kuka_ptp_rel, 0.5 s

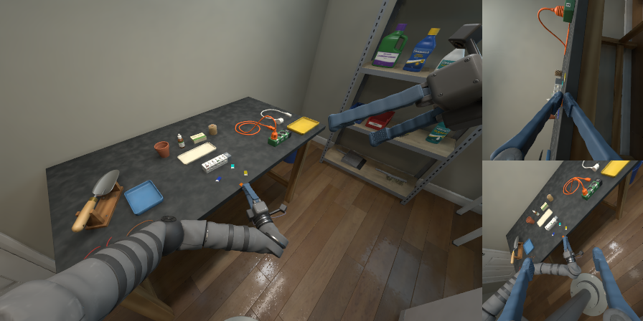R joints 83 67 -35 130 -108 106 24, 420 -213 1255, 47 49 -73, 27 -87 -41, 124. L joints 49 3 -99 80 18 -138 68, 590 12 863, 92 39 0, -1 0 -100, 0. Camera 104 5 1435, 76 5 -65, 6 -100 0

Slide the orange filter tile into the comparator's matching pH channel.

L: PTP_REL {A1 3.23, A2 6.28, A3 7.21, A4 13.78, A5 9.84, A6 3.42, A7 -3.74}
L: GRIP(0.0)
